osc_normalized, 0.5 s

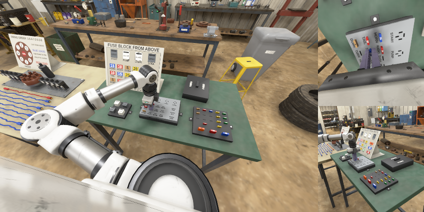R 618 153 55, 0 0 -100, 100 -1 0, 6. Base. Camera 245 18 542, 62 15 -77, 23 -97 0

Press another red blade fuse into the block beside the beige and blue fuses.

[0.002, -0.009, 0.064, 0.000, 0.000, 0.000, 0.64, 0.000, 0.000, 0.000]
